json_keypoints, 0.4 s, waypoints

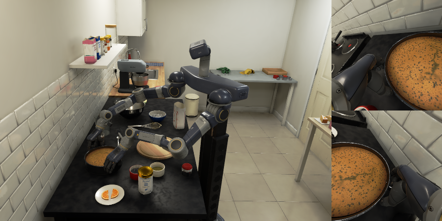R 641 -291 53, -2 20 -98, 99 16 1, 47, tips 12 5 124, 13 89 125, 6 44 74, -10 40 66, -21 39 59. L 604 -74 51, 4 -19 -98, -97 -26 1, 70, tips 10 -4 124, 19 -90 125, 4 -88 125, -12 -89 122, -28 -91 109. Base. Camera 971 1124 948, -47 -79 -40, -86 51 3
{"right": {"points": [643.5, -314.8, 170.1, 607.7, -296.0, 52.3, 673.4, -285.2, 52.9], "thumb": [11.6, 5.0, 124.0], "index": [12.9, 89.3, 125.2], "middle": [6.4, 43.8, 74.0], "ring": [-9.9, 40.5, 66.0], "little": [-21.0, 39.2, 59.5]}, "left": {"points": [598.7, -50.2, 168.8, 560.4, -85.0, 51.6, 647.1, -62.1, 50.7], "thumb": [10.1, -4.4, 124.2], "index": [18.5, -89.7, 125.3], "middle": [4.1, -88.5, 125.3], "ring": [-12.4, -88.8, 121.6], "little": [-27.6, -90.8, 108.7]}, "base": [0.0, 0.0, 0.000]}

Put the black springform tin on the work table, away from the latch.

{"right": {"points": [643.4, -309.0, 205.8, 613.5, -288.4, 88.3, 666.5, -279.2, 88.8], "thumb": [19.6, 6.0, 124.0], "index": [17.9, 87.3, 125.2], "middle": [6.3, 43.6, 73.2], "ring": [-9.9, 40.6, 65.4], "little": [-21.5, 39.2, 58.9]}, "left": {"points": [597.9, -55.2, 206.0, 560.4, -90.4, 89.0, 645.8, -68.6, 88.2], "thumb": [15.2, -5.3, 124.8], "index": [20.9, -88.6, 125.6], "middle": [4.1, -87.9, 125.3], "ring": [-12.4, -88.7, 121.6], "little": [-27.5, -90.9, 108.9]}, "base": [-0.1, 0.1, 0.000]}
